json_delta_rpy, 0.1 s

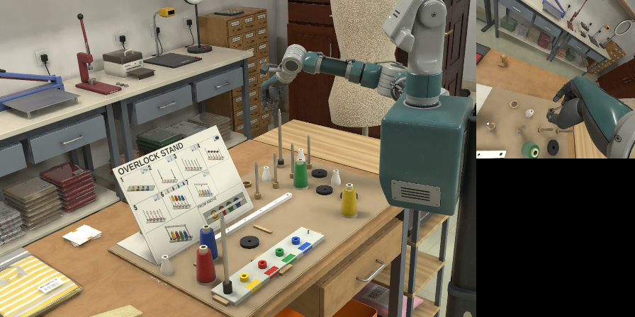R 636 -456 288, 5 7 -100, 85 -52 0, 14, tips 15 27 124, 15 67 125, 7 44 74, -10 40 66, -21 39 60. Base. Camera -172 1251 941, 44 -80 -40, -89 -46 -6

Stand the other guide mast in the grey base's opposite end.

{"arm": {"position": {"x": 5.6, "y": -22.6, "z": 2.3}, "rotation": {"roll": -0.9, "pitch": 0.4, "yaw": -0.5}}}
